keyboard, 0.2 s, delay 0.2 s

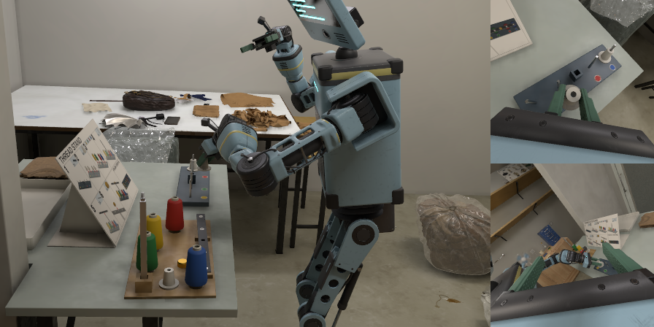R 50 215 1988, -52 13 -84, -74 41 53, 110. L -116 598 1702, -47 76 45, 69 0 73, 26. Base. Camera 724, 2 33 94, 100 -5 0

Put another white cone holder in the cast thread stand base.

L> a3 r2 w24 e1 x26
